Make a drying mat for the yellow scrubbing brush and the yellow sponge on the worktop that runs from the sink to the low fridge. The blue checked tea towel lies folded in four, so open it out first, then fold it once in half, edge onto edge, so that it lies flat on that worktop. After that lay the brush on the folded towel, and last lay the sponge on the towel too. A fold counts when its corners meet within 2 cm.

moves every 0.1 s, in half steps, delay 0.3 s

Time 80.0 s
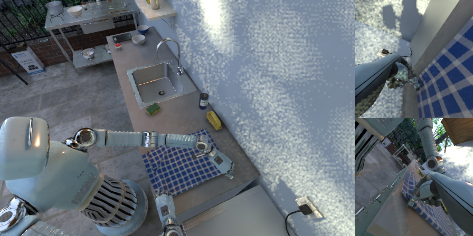C553 R476738292510596526462480590010t517565627i516612628m507570582r491563571l479561562e423676235 L566739329537589526442500581010t517435627i516388628m507430581r491437572l479439563e457699360

R496482472485510498500e488446470 L513480475489490498500
R494464487490514501500 L505466491488488500500
R493454500494516503500 L502454501489488503500
R494454503496516502500 L497454505489490503500
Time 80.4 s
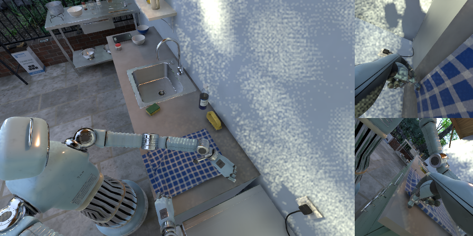C553 R476738286513598516465489593009t517565627i516612628m507570582r491563571l479561562e422670230 L569738324538589525438504578010t517435627i516388628m507430581r491437572l479439563e457699356

R495466501497512501500 L498464503492492502500
L499484502
hold
R500500500
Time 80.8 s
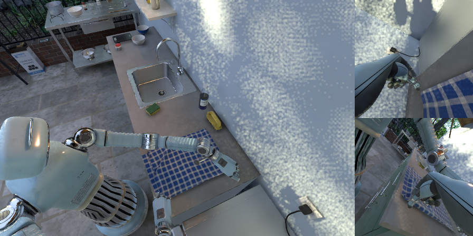C553 R475729284513599508477495597009t517565627i516612628m507570582r491563571l479561562e418656223 L569729323534592520431510572010t517435627i516388628m507430581r491437572l479439563e458698358

hold
hold
hold
Re506490510
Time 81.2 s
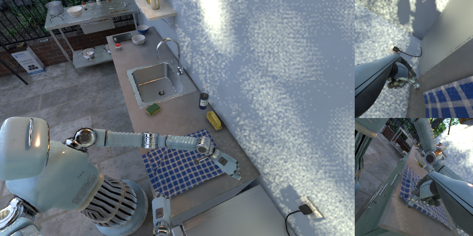C553 R475728284513599508478495597009t517565627i516612628m507570582r491563571l479561562e417656223 L569728323533592520430510571010t517435627i516388628m507430581r491437572l479439563e458698358

Re508476526
Re509470531
Re512464539 L497500501
R499500502t500497500i500503500m499500500e514452550 L499498502t499505501i500495500e500502500
R493498517499508502500 L495494516497496501500t499512501i500488500e496506519
